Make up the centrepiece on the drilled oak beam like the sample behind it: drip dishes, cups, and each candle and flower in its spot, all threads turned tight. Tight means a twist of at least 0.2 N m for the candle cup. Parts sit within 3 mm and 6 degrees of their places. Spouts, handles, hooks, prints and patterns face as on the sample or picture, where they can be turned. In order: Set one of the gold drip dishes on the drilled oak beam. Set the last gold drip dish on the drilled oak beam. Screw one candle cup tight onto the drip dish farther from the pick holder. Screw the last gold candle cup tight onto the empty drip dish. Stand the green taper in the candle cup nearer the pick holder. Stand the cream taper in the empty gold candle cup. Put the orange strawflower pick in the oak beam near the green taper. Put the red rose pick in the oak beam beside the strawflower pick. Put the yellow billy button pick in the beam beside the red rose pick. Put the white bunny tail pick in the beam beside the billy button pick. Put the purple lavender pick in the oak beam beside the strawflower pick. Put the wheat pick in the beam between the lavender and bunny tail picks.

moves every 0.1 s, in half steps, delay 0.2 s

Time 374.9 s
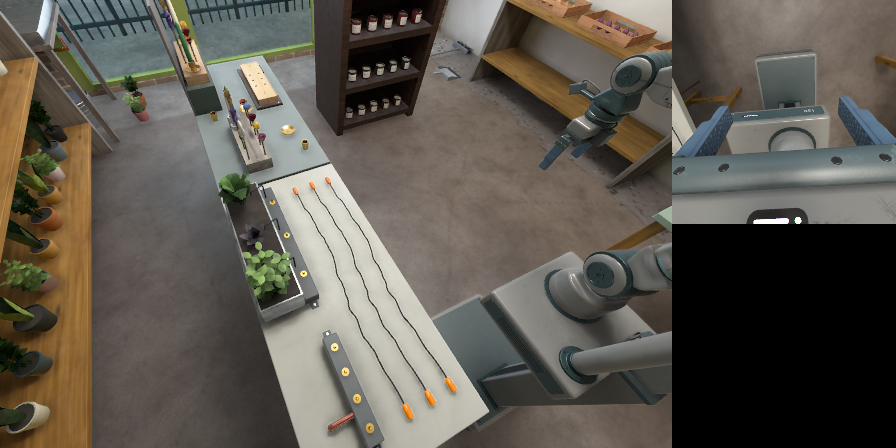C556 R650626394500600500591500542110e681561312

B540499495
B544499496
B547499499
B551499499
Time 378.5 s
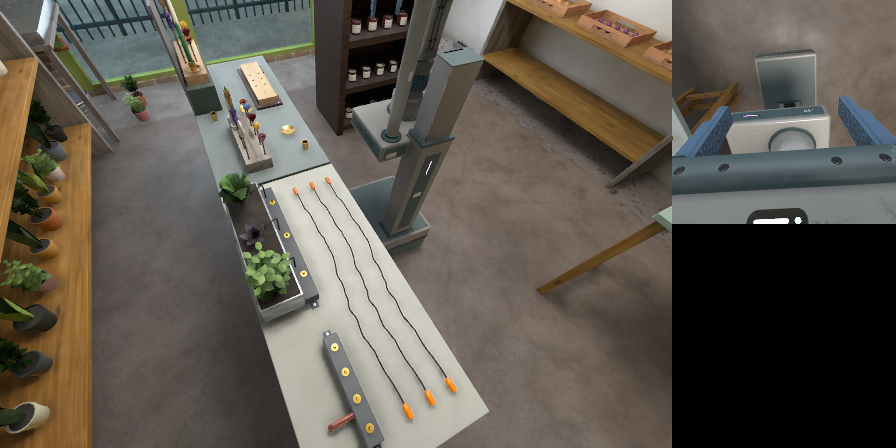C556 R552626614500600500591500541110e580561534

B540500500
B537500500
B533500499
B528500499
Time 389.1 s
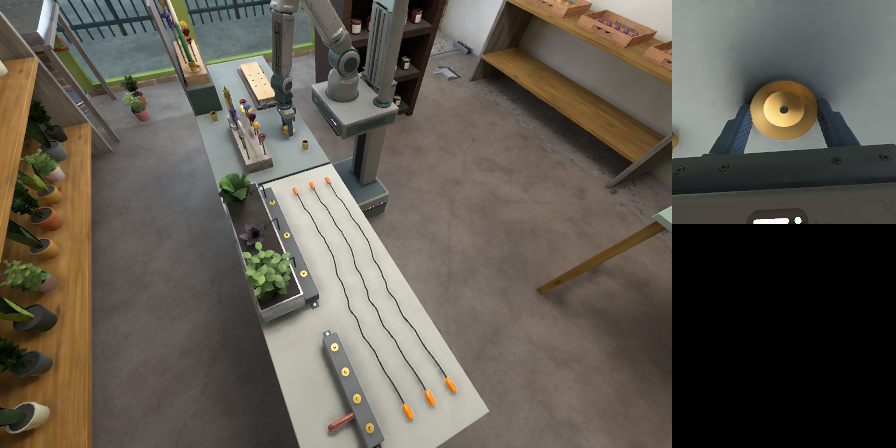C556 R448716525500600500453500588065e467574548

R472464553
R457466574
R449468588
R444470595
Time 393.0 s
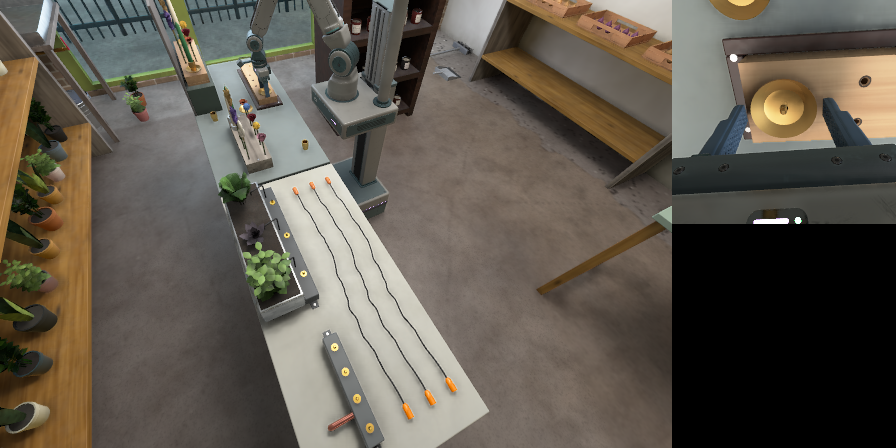C556 R414702584500600500453500588080e465572588

R441502443
R428516430
R428528430
R434534439
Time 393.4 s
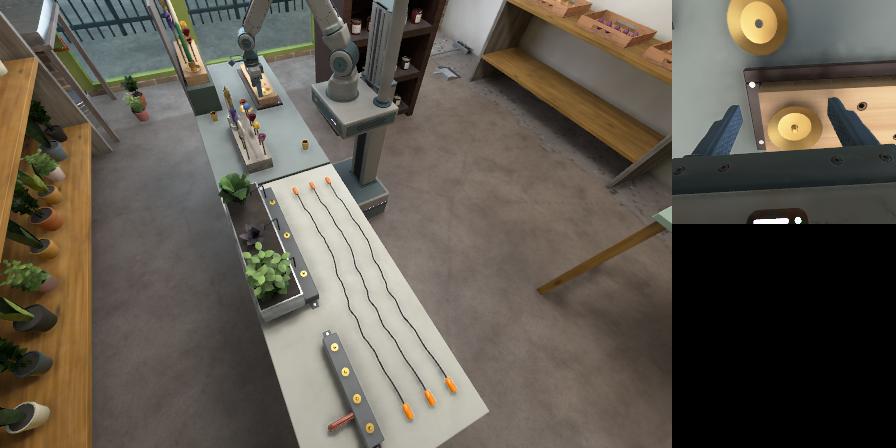C556 R403701574501600500453500588088e459576584

R453530455
R469520470
R485510486
hold
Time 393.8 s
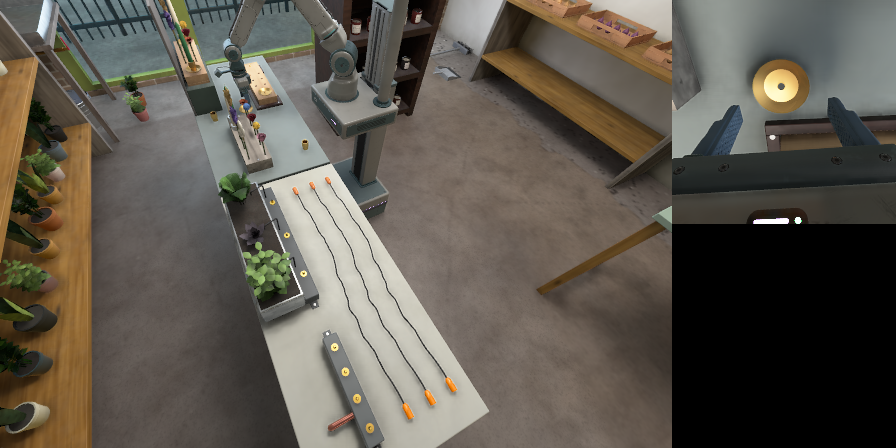C556 R392707564501600500453500588088e449583579

hold
hold
hold
R500520500500500500497
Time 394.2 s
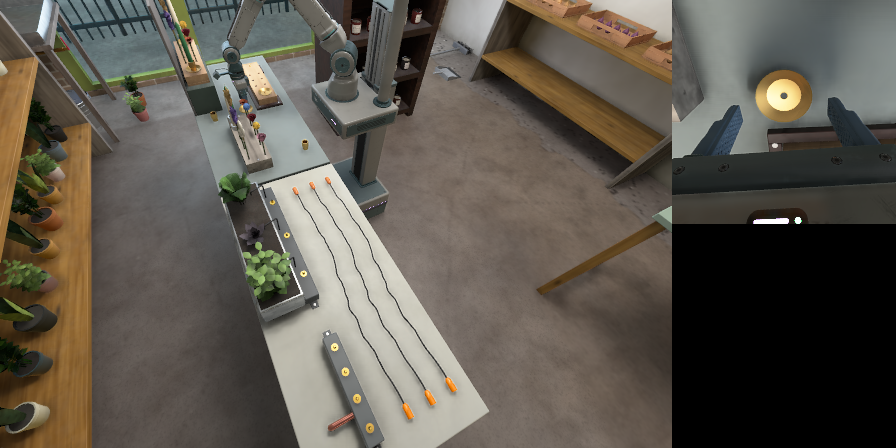C556 R392707563500600500453500588088e448583579

R500538500
R500546500
R500536500500500500497
R502520501
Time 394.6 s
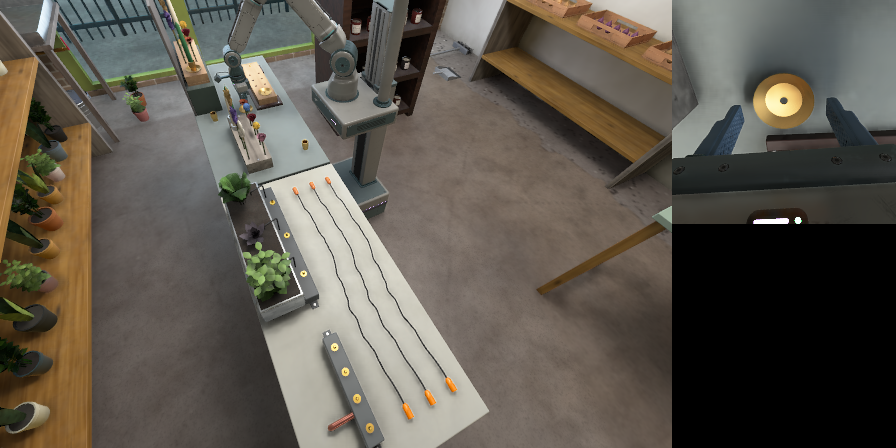C556 R391713563501600500453500588085e445587578

R500508500502500501497
hold
R501500498500500500497
hold
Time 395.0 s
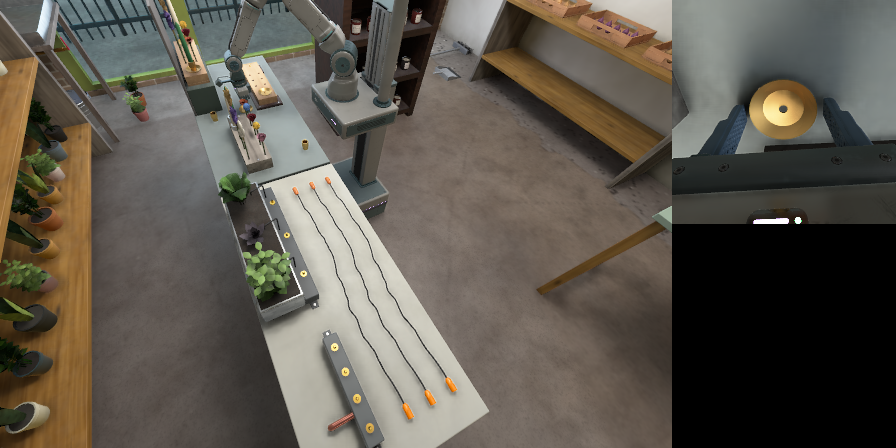C556 R392716563500600501453500588076e443588578

R499498502500500500497
hold
R500500500500500500497
hold
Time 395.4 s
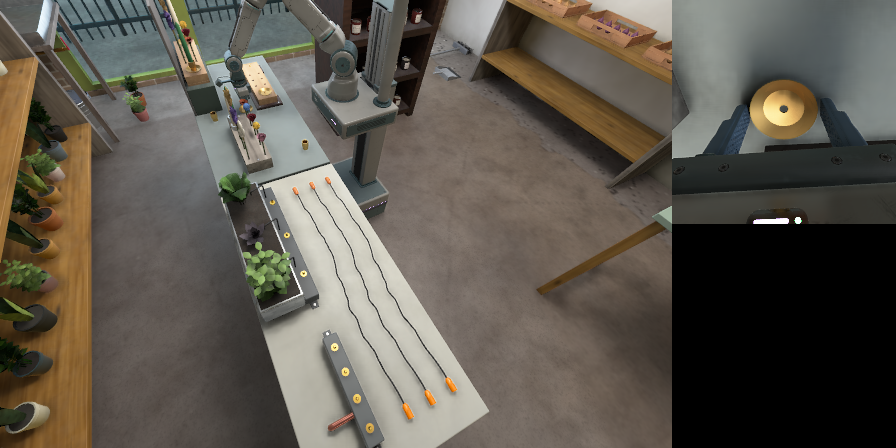C556 R391716564500600500453500588073e443588578

R500500500500500500497
hold
R500500500500500500497
hold
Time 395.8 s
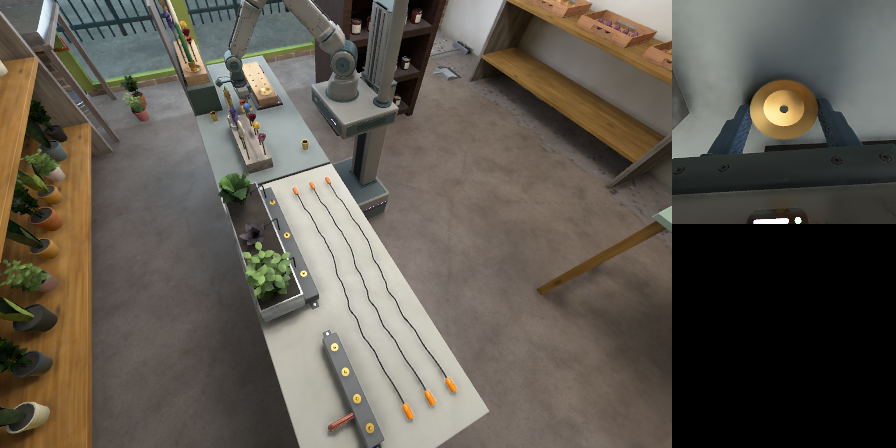C556 R391716563500600500453500588067e443588578

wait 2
R501478503
R498458511
R493444538e531474533
R489446568
R485452594
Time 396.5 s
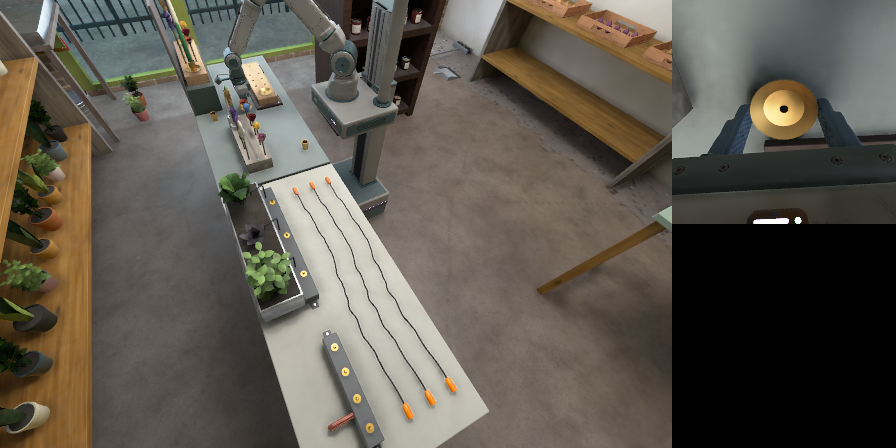C556 R391710565500600500453500588067e447585580

R485460606
R484470610
R486476615
R487484617
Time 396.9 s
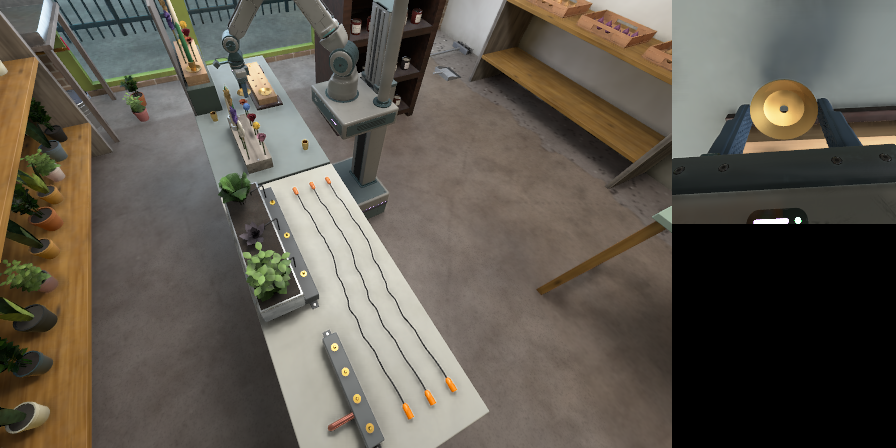C556 R389701584500600500453500588067e452582591

R489490618
R492494617
R492494617
R490496616
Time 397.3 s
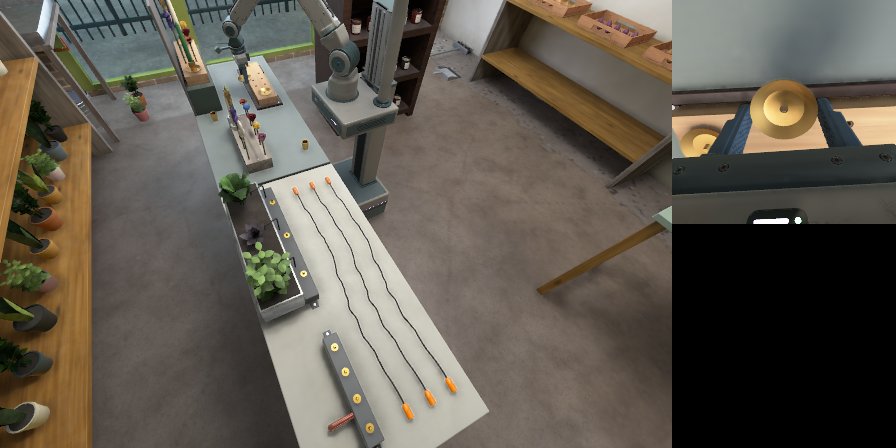C556 R386698608500600500453500588067e454584602

R488498615
R490504609
R492506598
R492508575
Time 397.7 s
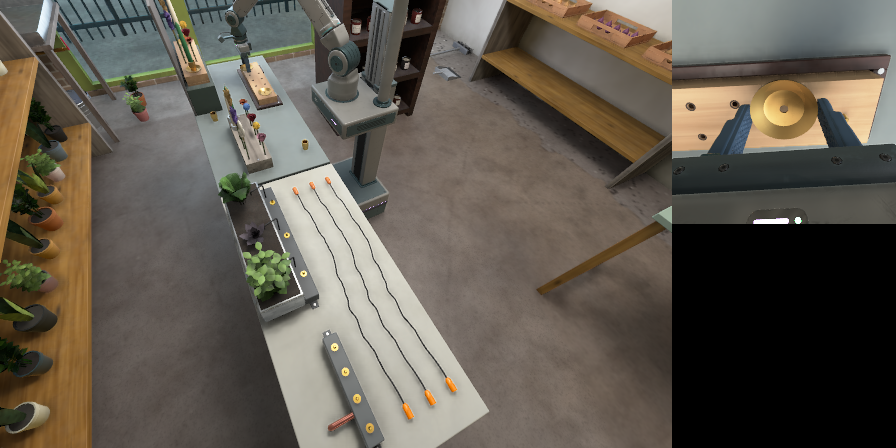C556 R385698632500600500453500588067e454590613

R494508548
R496504521
hold
hold
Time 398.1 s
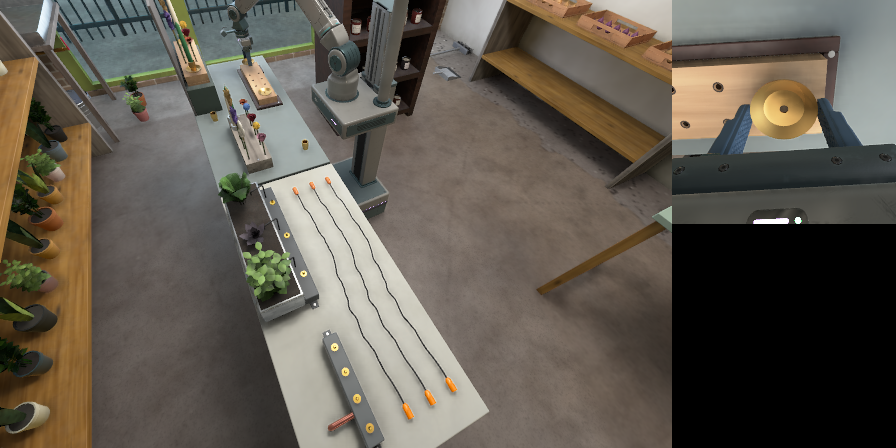C556 R383699646500600500453500588067e453595618

R500500500
hold
R503504502
R507506504
R507508504
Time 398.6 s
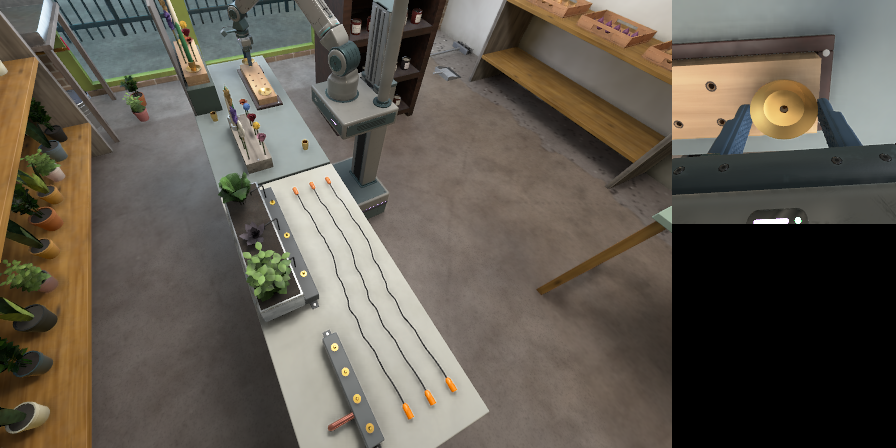C556 R384700646500600500453500588067e453595618

R502508501
R500512500
R498516499e496510510
R500518500
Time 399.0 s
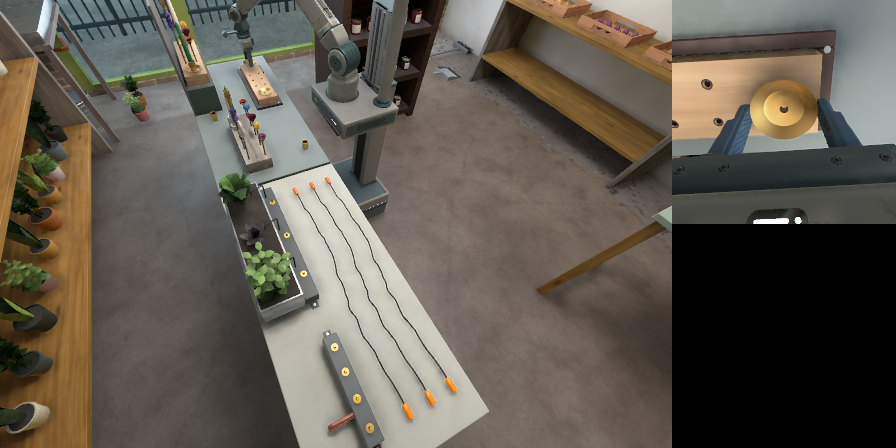C556 R384702647500600500453500588067e452595619

R500516500
hold
R501502498
hold
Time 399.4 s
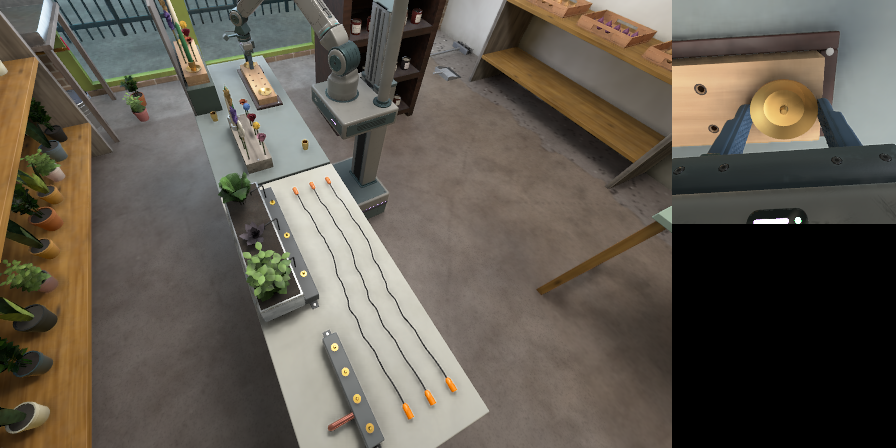C556 R384705647500600500453500588067e452597620

hold
R500500500500500500511
hold
hold
hold
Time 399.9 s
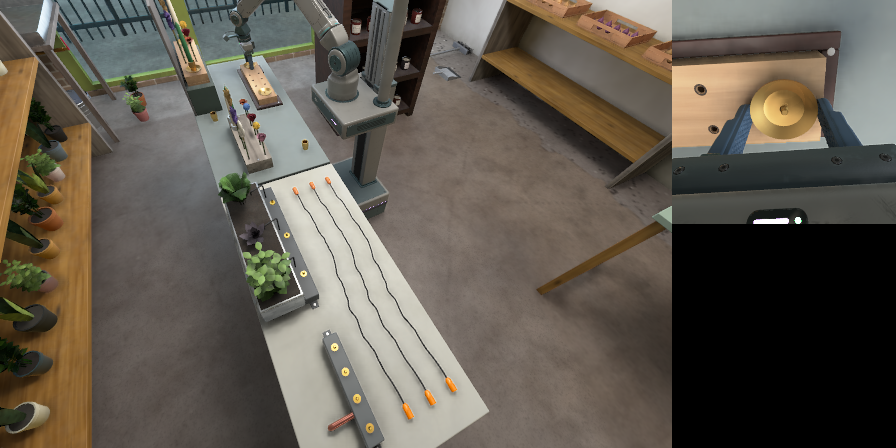C556 R384705647500600500453500588078e452597620

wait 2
R498482499
R499466495
R497462475
R494472449500500500497
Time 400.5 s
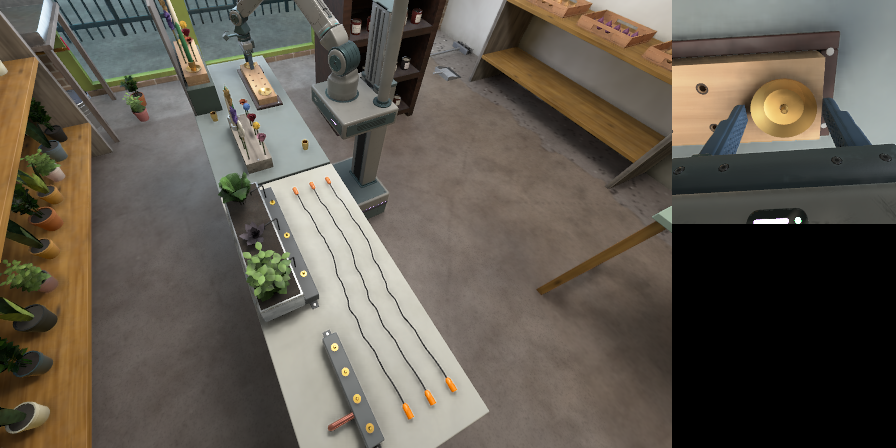C556 R384700646500600500453500588078e453595619

R488478420
R490482400500500500497
R491488389
R493496388500500500497
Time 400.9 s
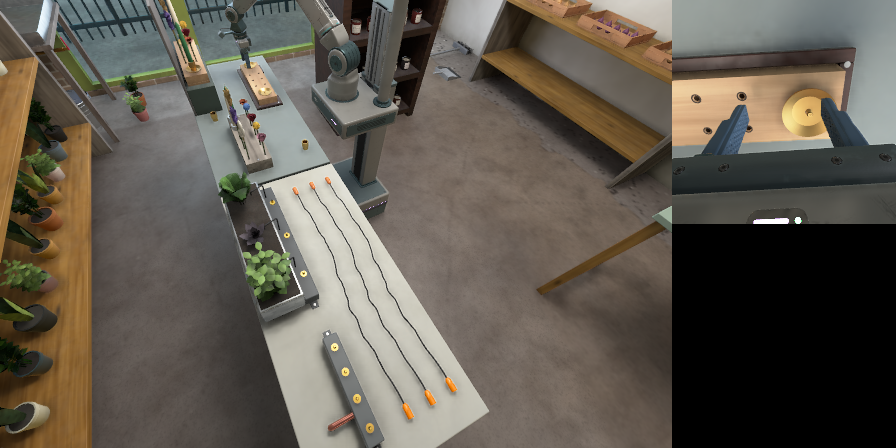C556 R382697632500600500453500588072e453590612

R493502388498502499500
R495506389498510499497
R495510389500532500500
R497512390500558500497
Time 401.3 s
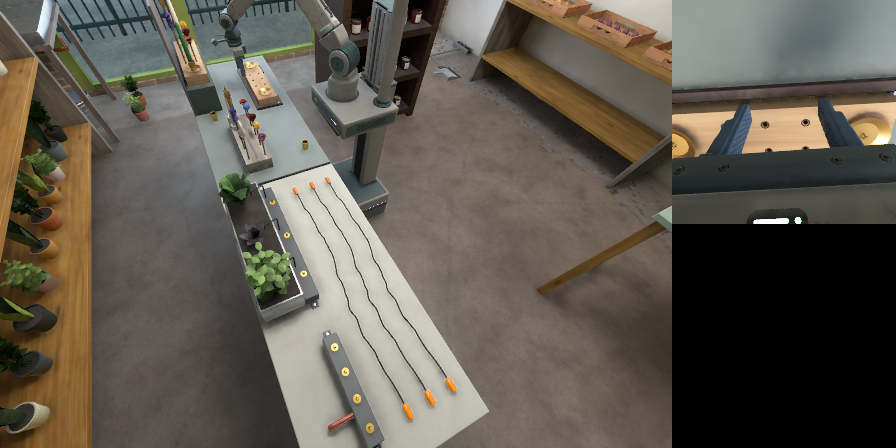C556 R380697606500600500457500590066e451586601

R495510389500572500500
R493506388500574500497
R489504388502574501500e487500429
R485502390502574501497
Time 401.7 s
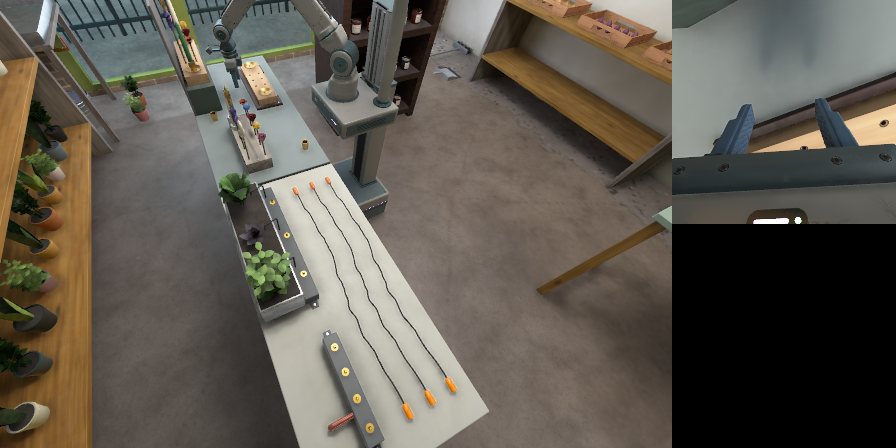C556 R379699583501600500505500600060e447585586

R479500393499576502500
R469498394499576502497
R458502397499574502500
R449506403500572500497
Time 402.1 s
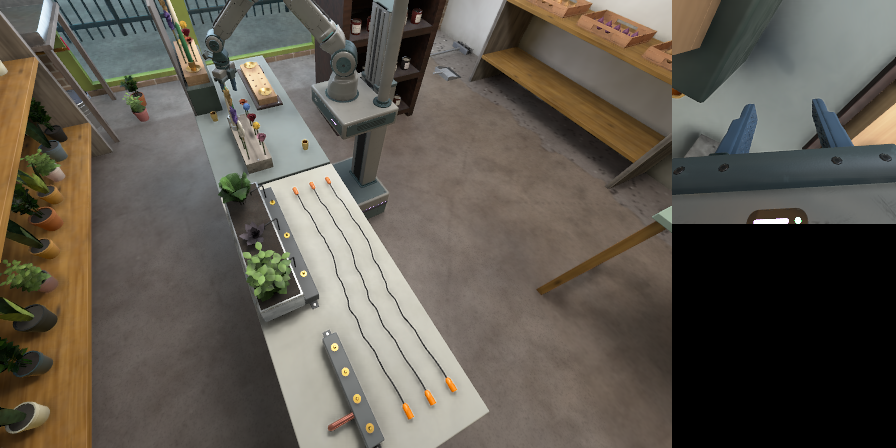C556 R375699564500600500550500587054e444587571

R444512414500570500500
R443514428500562500497
R454512449501542503500
R468508469501522503500
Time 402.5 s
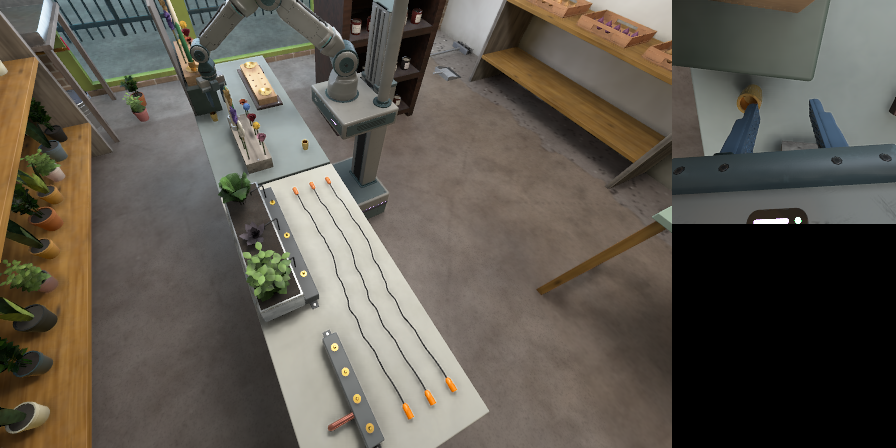C556 R364701546501600500585499553048e438597557

R485504486
hold
hold
hold
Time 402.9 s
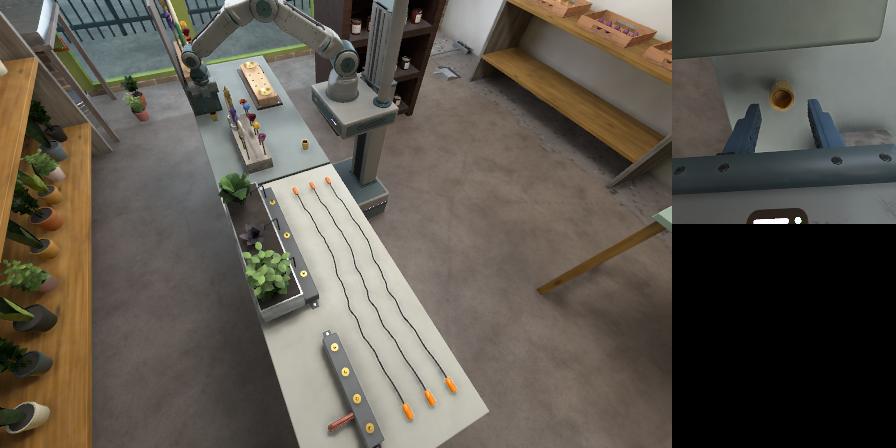C556 R359702542500600500589500545048e435601554

R499516502500500500492
R496532502
R496542502
R497538501
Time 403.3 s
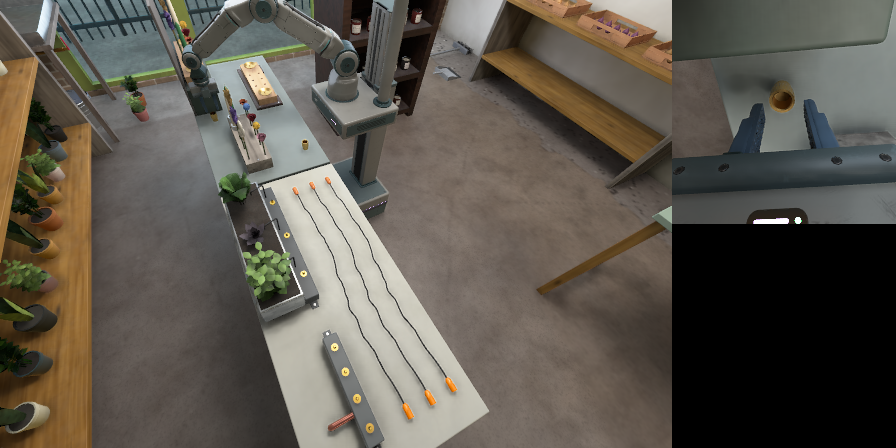C556 R359705542500600500589500545040e434602554

R500532500
R500524500
R500514500
hold
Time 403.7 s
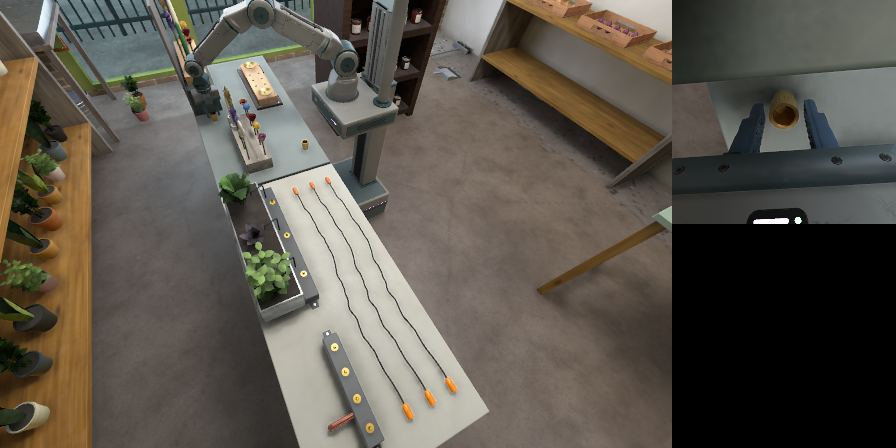C556 R359712542500600500589500545040e432606553

R500500500
R500500500500500500483
hold
hold
